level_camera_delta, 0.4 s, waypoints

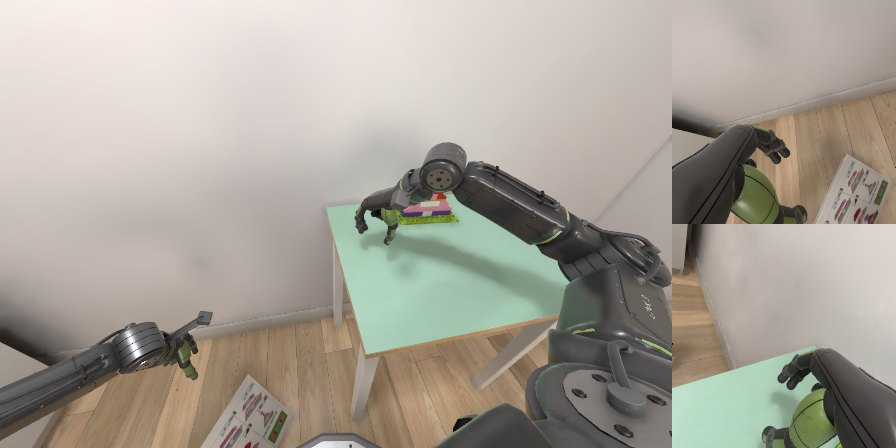R 95 355 415, 1 100 -1, -74 1 67, 54, tips 15 13 124, 24 81 125, 6 81 125, -10 41 66, -21 39 60. L -368 631 232, 15 97 -19, 58 -24 -78, 60, tips 15 -9 124, 24 -84 125, 6 -84 126, -10 -41 66, -22 -39 60. Base. Head -23 38. Camera 1194, 0 62 79, 100 0 0

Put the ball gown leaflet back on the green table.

R500500500500500500500t500500500i500500500m500500500r500500500l500500500 L458582434487468487499t500500500i500500500r500500499l500500500 B500500500
